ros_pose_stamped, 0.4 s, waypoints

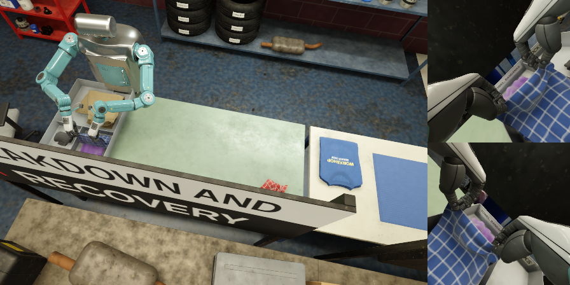R 614 -76 168, 4 7 -100, 98 17 5, 0, tips 16 46 121, 22 55 125, 5 54 124. L 616 58 169, 4 -8 -100, -98 17 -6, 0, tips 18 -41 124, 21 -54 124, 4 -52 124. Base. Camera 1247 842 1585, -46 -4 -89, -17 98 5
right_pose: {position: {x: 0.6142, y: -0.0756, z: 0.1681}, orientation: {x: -0.644, y: -0.764, z: -0.042, w: 0.007}}
right_gripper: {position: 0.0000}
right_thumb: {thumb_x: 0.0159, thumb_y: 0.0462, thumb_z: 0.1211}
right_index: {index_x: 0.0217, index_y: 0.0550, index_z: 0.1247}
right_middle: {middle_x: 0.0048, middle_y: 0.0543, middle_z: 0.1239}
left_pose: {position: {x: 0.6164, y: 0.0582, z: 0.1692}, orientation: {x: 0.643, y: -0.765, z: 0.046, w: 0.010}}
left_gripper: {position: 0.0000}
left_thumb: {thumb_x: 0.0179, thumb_y: -0.0406, thumb_z: 0.1238}
left_index: {index_x: 0.0207, index_y: -0.0542, index_z: 0.1243}
left_middle: {middle_x: 0.0037, middle_y: -0.0524, middle_z: 0.1235}
base: {forward: 0.0000, left: 0.0000, turn_left: 0.000}

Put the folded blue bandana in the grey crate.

right_pose: {position: {x: 0.6910, y: -0.0781, z: 0.0868}, orientation: {x: -0.642, y: -0.763, z: -0.074, w: -0.019}}
right_thumb: {thumb_x: 0.0193, thumb_y: 0.0702, thumb_z: 0.1078}
right_index: {index_x: 0.0190, index_y: 0.0344, index_z: 0.1144}
right_middle: {middle_x: 0.0047, middle_y: 0.0453, middle_z: 0.1195}
left_pose: {position: {x: 0.6927, y: 0.0561, z: 0.0882}, orientation: {x: 0.639, y: -0.765, z: 0.078, w: -0.021}}
left_thumb: {thumb_x: 0.0199, thumb_y: -0.0732, thumb_z: 0.1061}
left_index: {index_x: 0.0195, index_y: -0.0342, index_z: 0.1143}
left_middle: {middle_x: 0.0049, middle_y: -0.0446, middle_z: 0.1194}
base: {forward: 0.0000, left: 0.0003, turn_left: 0.000}
